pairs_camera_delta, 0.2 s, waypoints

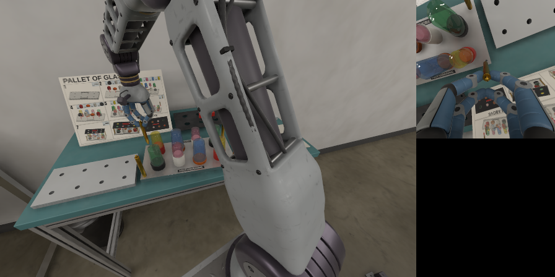R -257 -69 602, 0 77 64, -100 -4 5, 7, tips 18 -9 146, 18 14 146, -18 4 145, -18 -5 145. Base. Camera 467, 0 -77 -64

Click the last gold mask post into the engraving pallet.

position x=-2 y=+6 z=+5 rotation rx=-0.1 ry=-0.5 rz=-0.2 grip=-7 thumb thumb_x=+0 thumb_y=+31 thumb_z=-20 index index_x=+0 index_y=-44 index_z=-31 middle middle_x=+0 middle_y=-39 middle_z=-32 ring ring_x=+0 ring_y=+39 ring_z=-32
